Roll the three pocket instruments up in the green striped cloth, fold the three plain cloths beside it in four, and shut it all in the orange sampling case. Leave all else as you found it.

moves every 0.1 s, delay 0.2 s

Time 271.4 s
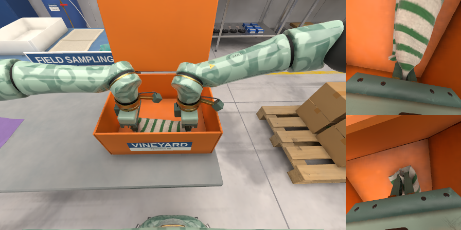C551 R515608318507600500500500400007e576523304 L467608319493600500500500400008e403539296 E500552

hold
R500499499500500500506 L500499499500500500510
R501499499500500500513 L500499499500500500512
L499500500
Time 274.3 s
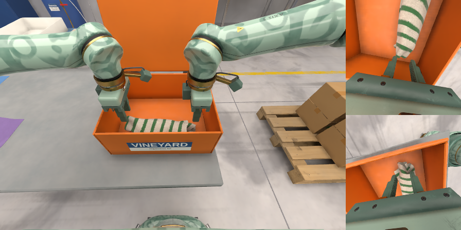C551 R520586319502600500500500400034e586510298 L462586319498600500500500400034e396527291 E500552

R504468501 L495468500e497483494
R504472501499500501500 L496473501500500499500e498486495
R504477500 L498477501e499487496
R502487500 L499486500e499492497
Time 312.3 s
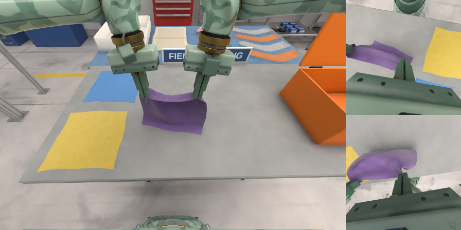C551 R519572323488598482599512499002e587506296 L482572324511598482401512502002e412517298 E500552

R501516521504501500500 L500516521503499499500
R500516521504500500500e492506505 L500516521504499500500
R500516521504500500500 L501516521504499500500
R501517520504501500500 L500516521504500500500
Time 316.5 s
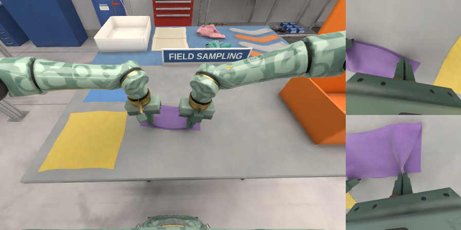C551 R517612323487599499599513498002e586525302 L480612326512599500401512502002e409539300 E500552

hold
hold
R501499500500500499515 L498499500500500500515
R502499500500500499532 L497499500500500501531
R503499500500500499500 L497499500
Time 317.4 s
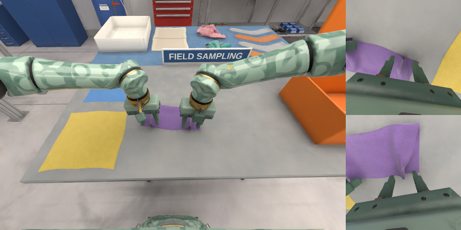C551 R519612323489599500599511498052e586524302 L479612327510599499401510502052e408538299 E500552

R508493499500500497500 L492492500500500503500
R508488499500500496500 L492488499501500503500
R508483499500500496500 L492483498500500503500
R507478499500500497500 L491478498500500504500
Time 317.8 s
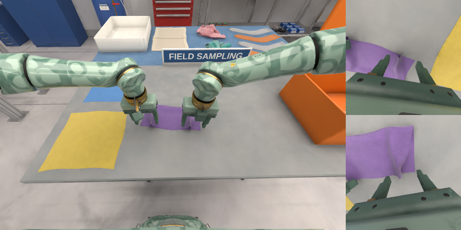C551 R522609323493600500600507498070e587521301 L475610327507600500400507502069e407535299 E500552

R507475499500500497500e500479495 L491475498500500504500
R506476499500500497500 L492476498500500503500e497481497
R505480499499500497500 L493480498500500502500
R503487500 L496488498500500502500
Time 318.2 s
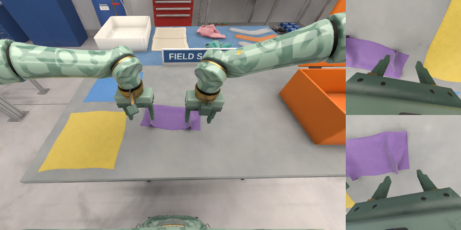C551 R525600323498600500600502498070e587513298 L471600326502600500400502502069e405527297 E500552

L499496498
L500499500
hold
R500499499501499500500 L499499499
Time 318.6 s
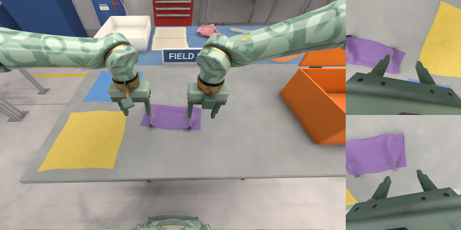C551 R526595323500600500600500498070e588511297 L470596325500600500400500502069e405525297 E500552

R499499500501495500500 L496497498500502500500
R498499501500491500497 L492495498500503500497
R498498501500488500500 L489494498500504500500
R498497501500486500500 L487494497500505500500
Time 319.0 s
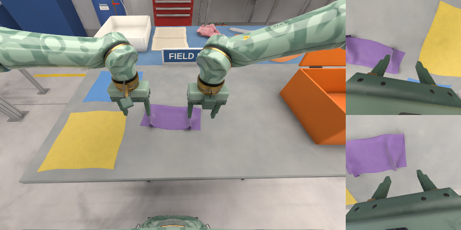C551 R526595323500600500600500503070e587511298 L469595325500600500400500504068e404524296 E500552

R497497501500484500500 L487492496500506500500
R497497502500484500500 L486491496500506500500
R497497502500483500500 L485491496500506500500
R497497502500482500500 L484491496500506500497
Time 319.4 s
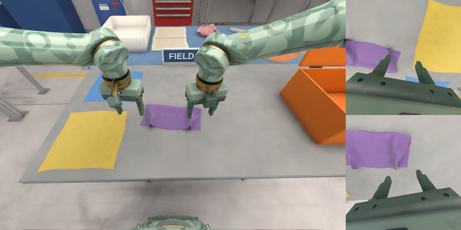C551 R525594323500600500598500521067e586510298 L464592324500600500401500510066e400523293 E500552

R497497502500481500500 L483491496500507500500
R497497502500481500497 L483492496500507500500
R497498502501481500500 L484492496500507501500
R497498502501481500500 L485492496500507501497
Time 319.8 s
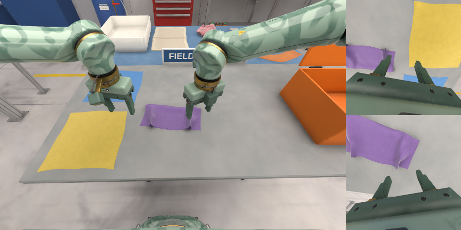C551 R524593325500600500587500549067e585510298 L457588323500600500402500521063e393520288 E500552

R496498502500481500500 L486492496500507500500
R496498503500481500500 L486492496500507500500
R496499502500481500500 L486494496500507500500
R496499502500481500500 L488495496500507500500
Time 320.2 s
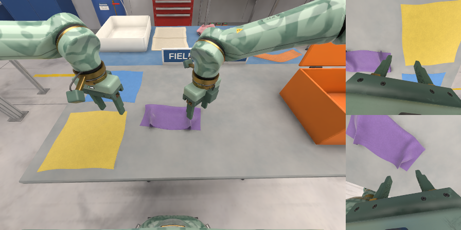C551 R522593326500600500572500569064e584510298 L451586321500600500405500530060e389519284 E500552

R495500502500482500500 L489495496500507500500
R494500503500482500497 L490495496500507501497
R494500503500482500497 L489495496500507501500
R494500502500482500500 L489496496500507500500
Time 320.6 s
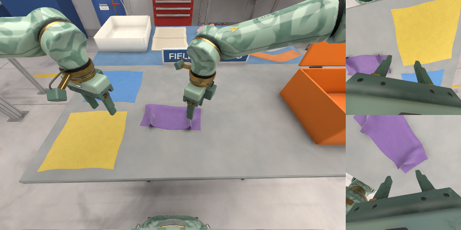C551 R520593327500600500551500586064e582510299 L446583320500600500408500540060e385518280 E500552

R493500502501481500500 L489496497500507500500
R493500503501481500500 L490496497500507500500
R493501503500481500500 L490496496500508500500
R493502502500481500500 L491496496500508500500
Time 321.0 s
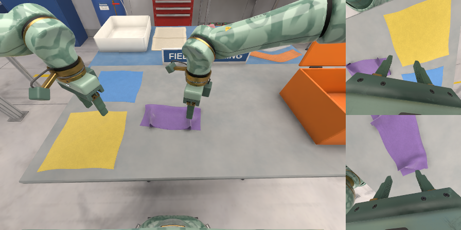C551 R517593328500600500522500598061e578511300 L441581319500600500414500550057e382518276 E500552

R492501502500481500500 L491496496500507500500
R492501503500482500500 L491497497500507501497
R492501503500482500497 L492497497500507501500
R492502503500481500500 L493497497500507500500
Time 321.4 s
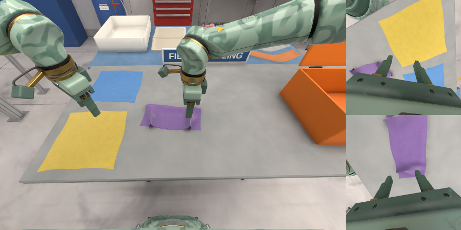C551 R514593330500600500494500600061e575512301 L437580317500600500420500560057e379517272 E500552

R492502502500481500500 L493498497500507500500
R493501502500482500500 L494498497500507500500
R493501502501482500500 L495498498500507500500
R493502503501482500500 L497499498500506500500
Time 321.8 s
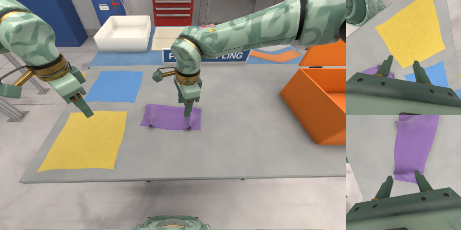C551 R511594331500600500470500595058e572513302 L434579316500600500426500567054e378517270 E500552

R493503503500481500500 L497500498500506500500
R493504502500482500500 L498500499500506500500
R493505502500482500500 L498499499500506500500
R493505502500481500497 L498499498500505501500
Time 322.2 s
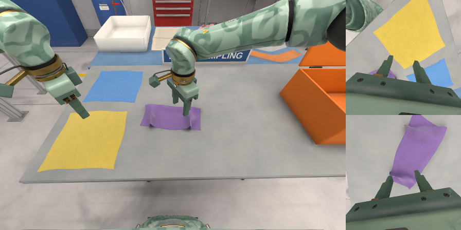C551 R508596332500600500442500582058e568515303 L432579316500600500433500574054e377518268 E500552

R493506502500480500500 L498499498500505501500e500495498
R493507502500480500500 L498500499500506500500
R493508502500481500500 L499500499500506500500
R493508502500482500500 L498500498500505500500
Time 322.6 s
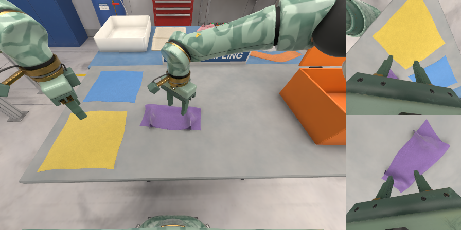C551 R504599333500600500422500562055e565517304 L431579315500600500439500580054e377517268 E500552

R494507503501483500500 L498499499500505500500
R494507502501483500500 L499499499500505500500
R494507502500484501500 L499499499500504500500
R495507502500485501500 L499500499500504500500
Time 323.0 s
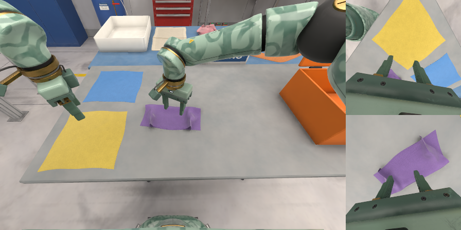C551 R502602334500600500408500539055e561520305 L430579315500600500446500584054e376517267 E500552

R495506501500487500500 L499500499500504500500
R496504501500489499500 L500499499500503500500
R498502500500494500500 L500499499
hold
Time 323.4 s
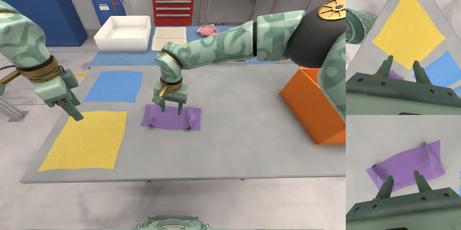C551 R499605335500600500402500519055e559522305 L430579315500600500451500587054e376517267 E500552

hold
hold
R500503499500499500500
R501507499
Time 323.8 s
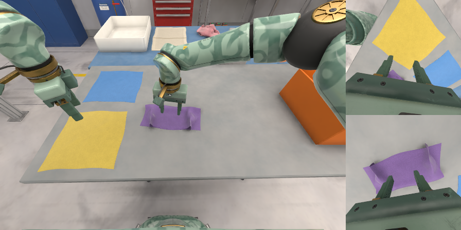C551 R499605335500600500401500516055e559522305 L430579315500600500451500587054e376517267 E500552

R501511499500498500500
R501512499500498500500
R500513499500498500500
R500512499501498500500
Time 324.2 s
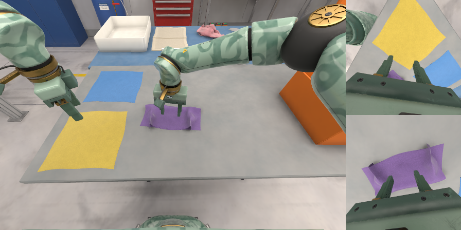C551 R499609335500600499401500514055e559525306 L430579315500600500451500587054e376517267 E500552

R501511499501498500500
R501509499
R501505499500499500500
R500502499
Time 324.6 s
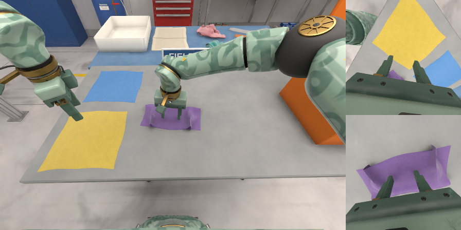C551 R499614335500600500401500511055e558528306 L430579315500600500451500587054e376517267 E500552

hold
hold
hold
R500501500
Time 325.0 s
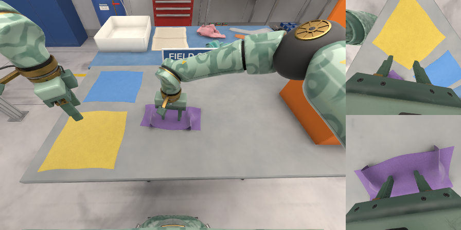C551 R499615335500600500401500510055e558528306 L430579315500600500451500587054e376517267 E500552

R500502500
R500503499
R500503499
R500503499
R500503500500500500490
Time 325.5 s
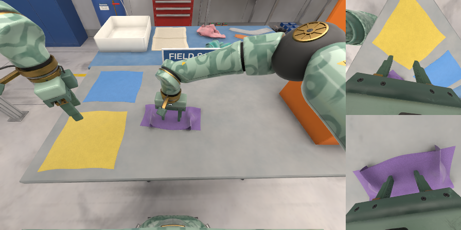C551 R499616335500600500401500510055e558529306 L430579315500600500451500587054e376517267 E500552

R501504500500500500490
R501503500500500500490
hold
R500503499500500500495
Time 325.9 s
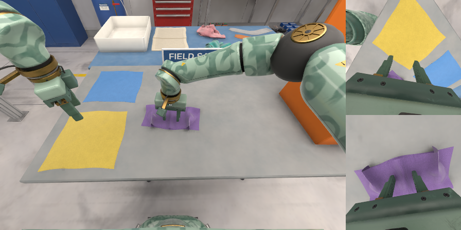C551 R499616335500600500401500510045e558529306 L430579315500600500451500587054e376517267 E500552

hold
R500503499500500500492
hold
R500503500500500500493
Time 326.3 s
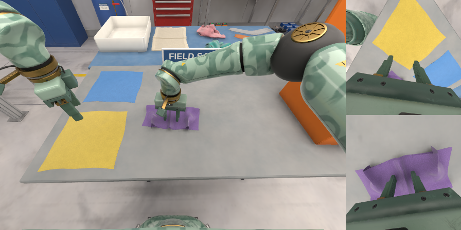C551 R499616335500600500401500510032e558529306 L430579315500600500451500587054e376517267 E500552

hold
R501503499500500500492
hold
R500503500500500500493
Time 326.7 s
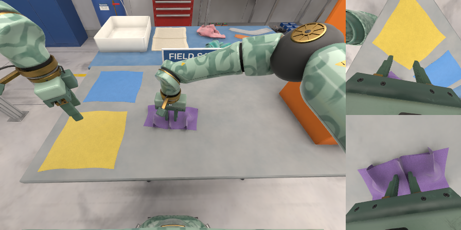C551 R499616335500600500401500511018e558529306 L430579315500600500451500587054e376517267 E500552

hold
R500503499500500500494
R500503499500500500494
hold
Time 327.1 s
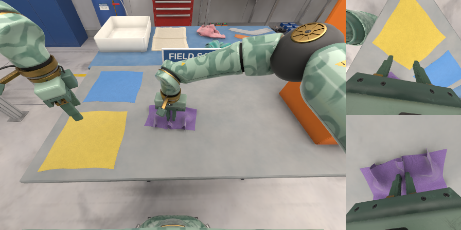C551 R499616335500600500401500511005e558529306 L430579315500600500451500587054e376517267 E500552

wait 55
R501500500
R501496500
R500491500500500500495
R500487499
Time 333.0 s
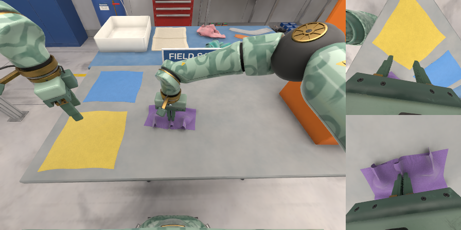C551 R500616335500600500401500511004e558529306 L430579315500600500451500587054e376517267 E500552

R500486499
R500485500500500501500
R501484500
R501482499
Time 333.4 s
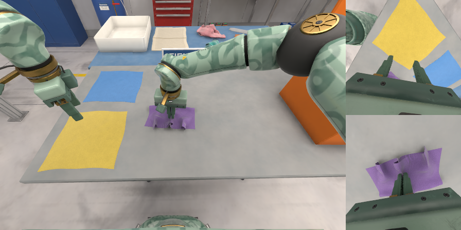C551 R499610335500600500401500511003e559525306 L430579315500600500451500587054e376517267 E500552

R500479499
R500478500500499500500
R500474500
R500472499499499500500
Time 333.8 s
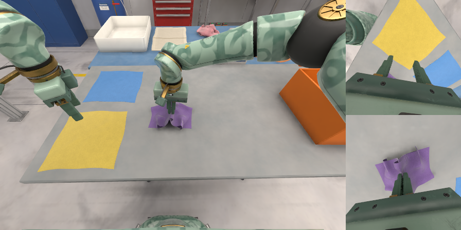C551 R500602335499600500401499510003e561520305 L430579315500600500451500587054e376517267 E500552

R500470499
R500470500500498500500
R500469500
R500469499
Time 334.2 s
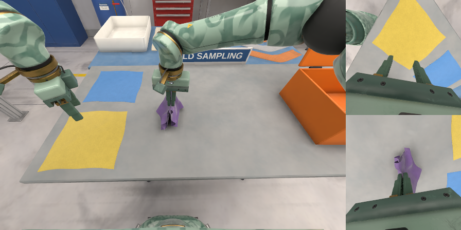C551 R500591335499600500400499509003e561515303 L430579315500600500451500587054e376517267 E500552

R501471499500499499500
R500473500500498499500
R500477500
R500481499500499500500
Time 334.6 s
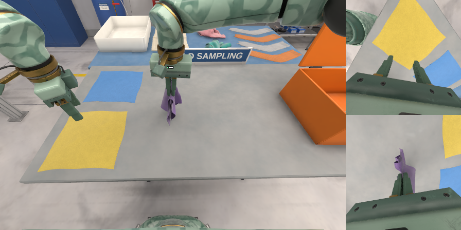C551 R500578335500600500400500506003e562507300 L430579315500600500451500587054e376517267 E500552

R501489499
hold
hold
hold
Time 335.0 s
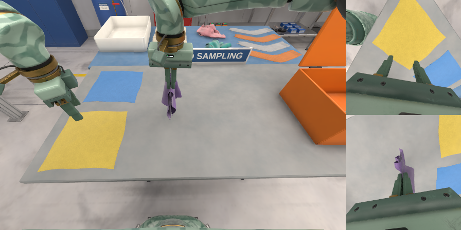C551 R500572335500600500400500505003e562504299 L430579315500600500451500587054e376517267 E500552

hold
hold
hold
hold
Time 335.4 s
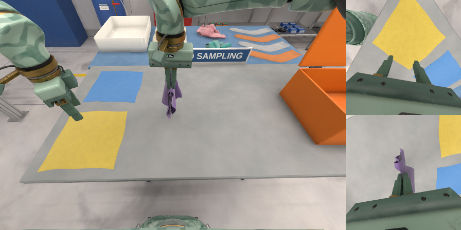C551 R500572335500600500400500505003e562504299 L430579315500600500451500587054e376517267 E500552

hold
hold
hold
hold
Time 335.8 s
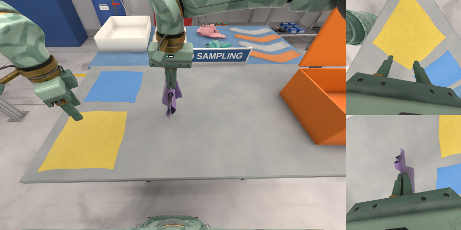C551 R500573335500600500400500505003e562504299 L430579315500600500451500587054e376517267 E500552

R498492499
R497483498
R496477498
R496475498
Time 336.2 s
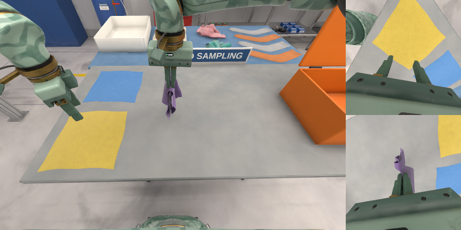C551 R499569335500600500400500505003e561502298 L430579315500600500451500587054e376517267 E500552

R495472498
R495471497
R495472497
R496474498
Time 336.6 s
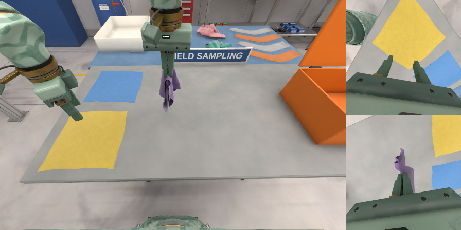C551 R497558334500600500400500505003e559497296 L430579315500600500451500587054e376517267 E500552

R496476499
R496481498
R498489499
R500496499
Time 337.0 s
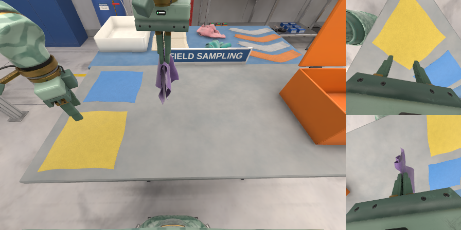C551 R496549334500600500400500505003e556494294 L430579315500600500451500587054e376517267 E500552

hold
hold
hold
hold
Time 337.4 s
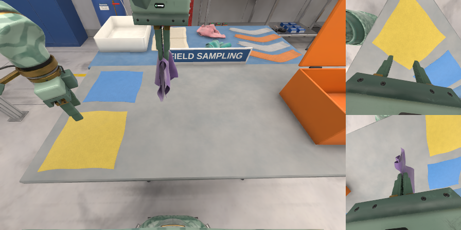C551 R495547334500600500400500505003e555493293 L430579315500600500451500587054e376517267 E500552

hold
hold
B500497500
B501491500
